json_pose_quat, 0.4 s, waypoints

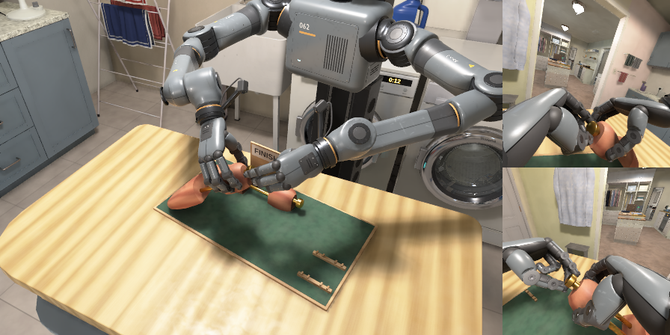R 666 124 168, -17 54 -82, 95 32 2, 48, tips 17 13 123, 26 76 124, 6 79 125, -15 77 121. L 660 165 193, 26 -79 -55, -96 -20 -18, 5, tips 11 -31 123, 25 -59 127, 6 -46 122, -14 -43 57. Camera 1146 548 698, -61 -49 -62, -63 78 0
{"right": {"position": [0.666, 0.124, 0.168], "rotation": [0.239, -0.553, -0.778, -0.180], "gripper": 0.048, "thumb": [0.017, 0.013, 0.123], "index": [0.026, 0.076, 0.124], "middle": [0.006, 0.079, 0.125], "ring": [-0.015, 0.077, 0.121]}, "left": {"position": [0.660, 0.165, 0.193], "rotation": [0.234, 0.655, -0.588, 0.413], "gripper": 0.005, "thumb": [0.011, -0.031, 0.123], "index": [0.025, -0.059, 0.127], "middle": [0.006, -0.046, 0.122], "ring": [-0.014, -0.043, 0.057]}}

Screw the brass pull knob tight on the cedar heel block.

{"right": {"position": [0.666, 0.125, 0.166], "rotation": [0.239, -0.554, -0.777, -0.178], "gripper": 0.033, "thumb": [0.021, 0.044, 0.117], "index": [0.026, 0.063, 0.122], "middle": [0.006, 0.070, 0.123], "ring": [-0.017, 0.074, 0.121]}, "left": {"position": [0.659, 0.160, 0.195], "rotation": [0.205, 0.604, -0.639, 0.430], "gripper": 0.000, "thumb": [0.023, -0.057, 0.114], "index": [0.023, -0.033, 0.115], "middle": [0.006, -0.047, 0.122], "ring": [-0.013, -0.042, 0.056]}}
